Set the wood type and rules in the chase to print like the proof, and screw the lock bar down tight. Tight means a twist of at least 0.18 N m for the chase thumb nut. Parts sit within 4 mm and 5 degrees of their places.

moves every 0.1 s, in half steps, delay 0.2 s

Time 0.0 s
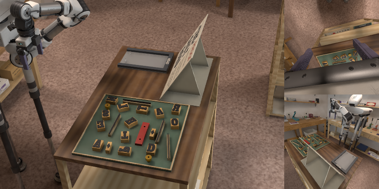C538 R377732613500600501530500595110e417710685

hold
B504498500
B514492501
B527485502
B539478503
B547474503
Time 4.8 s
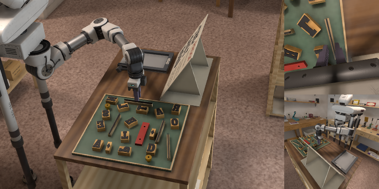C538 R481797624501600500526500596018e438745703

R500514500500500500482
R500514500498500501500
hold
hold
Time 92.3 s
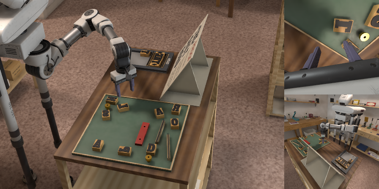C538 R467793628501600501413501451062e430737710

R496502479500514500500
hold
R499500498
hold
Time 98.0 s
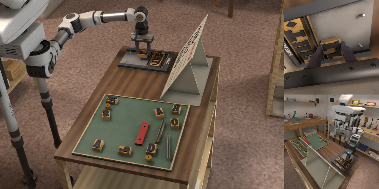C538 R488799724500600500404500529049e398751730

R499510503
R501506502
R501504502
hold
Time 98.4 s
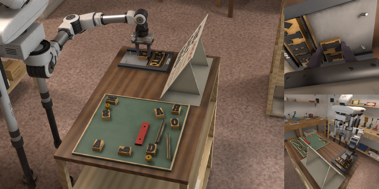C538 R488802725500600500404500530049e398752730

hold
R500500500500500500510
R500500500500500500505
hold
hold
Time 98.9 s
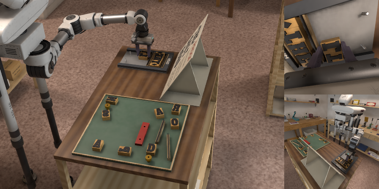C538 R488803725500600500404500530049e398753730

hold
hold
hold
hold
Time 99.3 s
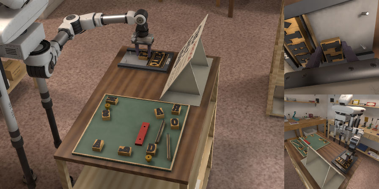C538 R488803725500600500404500530054e398753730

R500492500
R501482497500498500500
R500470491500494500500
R500462478500490500508
R500462451500478500500
R500470424498464501500
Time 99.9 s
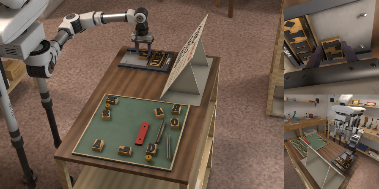C538 R488800724500600500404500528054e399751730

R500484397498450501500
R504494377498438501500
R506500365500434500500
R507500362498432501500
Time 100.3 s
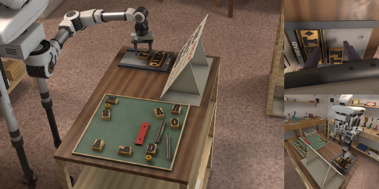C538 R488793712500600500400500508062e401747729

R510500363498432501500e561490470
R513500361498432501500
R518500361497432499500
R519500363497430499500
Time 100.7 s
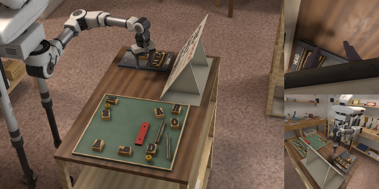C538 R490793680500600500411500455062e412743723

R521500364498430501500
R523500363498432501500
R528500363499432498500
R529502367500432500500
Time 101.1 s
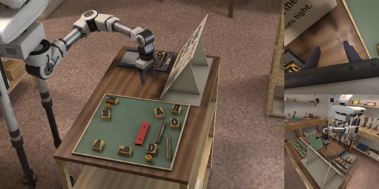C538 R494793650500600500445500417062e428739711

R531502370498434501500
R531502379497438499500
R526502404499450498500
R521500429499464498500
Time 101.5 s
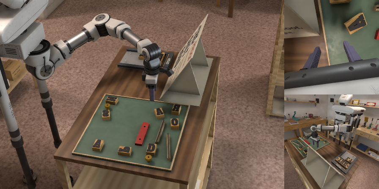C538 R500793621499600500491500400062e444735691

R513502458499478498500
R505502479500488500500
R504500494
hold
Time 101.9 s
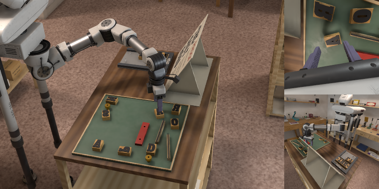C538 R505793605500600500520500402062e451734678

hold
hold
R501506502497500499500
R499512503
R499520503
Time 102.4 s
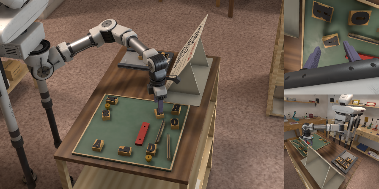C538 R505793604500600501522501402062e452734676

R501524502
R501528502
R501526502
R501520502
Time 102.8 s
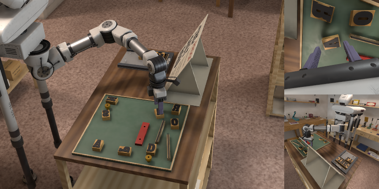C538 R505797605500600499522499402062e452736678

R500514500
R500508500
hold
hold
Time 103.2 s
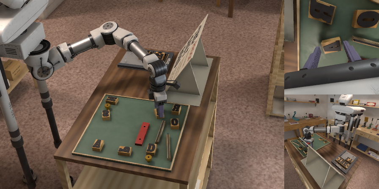C538 R505802605500600499522499402062e452738678

R500500500500500500478
hold
hold
hold
hold
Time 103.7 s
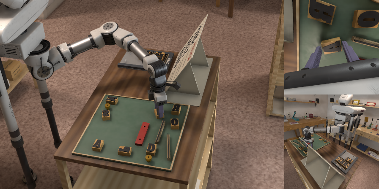C538 R505802605500600499522499402050e452739678

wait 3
R500490500
R498480501
R498466501
R496458506500502500500
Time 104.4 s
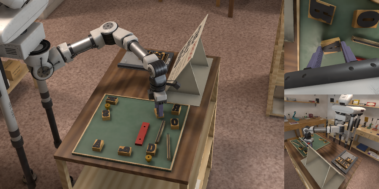C538 R505801605500600499522499402049e452738678

R493458521500512500500
R486462543500524500500e480492537
R477474570500538500500
R470490596500552500500
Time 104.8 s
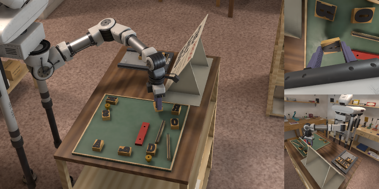C538 R504793608500600499516499401049e450734680

R464498616502564499500
R463500628503570501500
R466500633503572501500
R470502636501572502500
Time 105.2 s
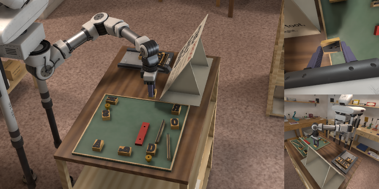C538 R497790630501600499475499403049e441735696

R474500636501572502500
R476500635503574501500
R478502634502574499500
R480504635502574499500
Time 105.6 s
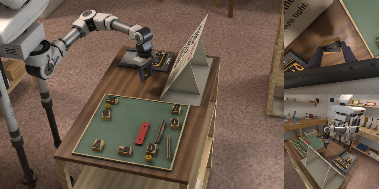C538 R491790659500600499429499430049e424740715

R484504638502574499500
R488508638503572501500
R490512632503570501500
R494514622502566499500
